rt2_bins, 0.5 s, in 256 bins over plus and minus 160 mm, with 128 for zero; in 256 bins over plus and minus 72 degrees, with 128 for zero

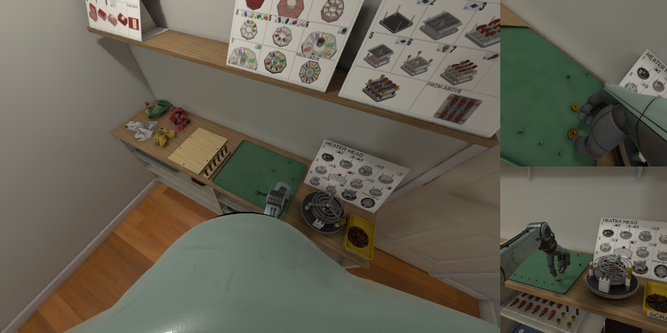R 473 -201 922, 0 0 -100, 80 -60 0, 32, tips 20 31 148, 31 82 150, 8 82 150, -14 48 80. Base. Camera 101 -7 1807, 56 -5 -83, -10 -100 0

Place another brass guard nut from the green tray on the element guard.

0 128 130 107 128 128 128 184 128 128 128 128 128 128 128 128 128 128 128 128 128 128 128
